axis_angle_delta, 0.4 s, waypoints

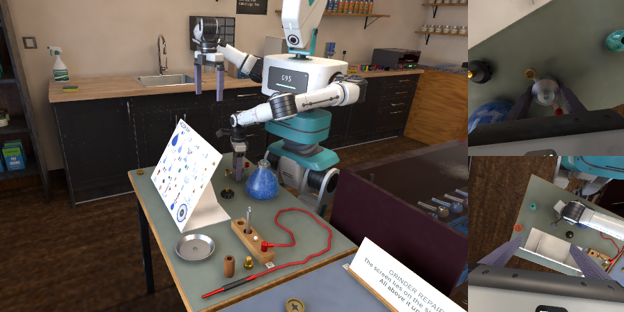R 392 -200 383, 0 0 -100, 0 100 0, 128. L 296 -114 19, 0 0 -100, -54 -84 0, 66. Base. Camera 1171 797 687, -62 -66 -42, -74 67 3

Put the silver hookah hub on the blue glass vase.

right position: 0.0 0.0 0.0
left position: 0.1 2.1 7.2; rotation: 0.00 -0.01 1.00 25.5; gripper: 6.1
base: 0.0 0.0 0.0
